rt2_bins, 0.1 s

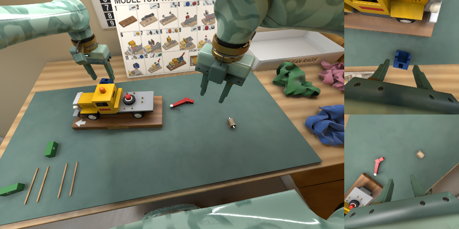R 411 -170 149, 0 0 -100, -64 -77 0, 44. L 644 180 69, 0 0 -100, 25 97 0, 62. Base. Head -10 55. Camera 165 -12 435, 57 -10 -82, -17 -98 0

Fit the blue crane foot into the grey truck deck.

0 123 114 124 128 127 96 154 128 128 128 128 128 128 111 128 128 128 128 128
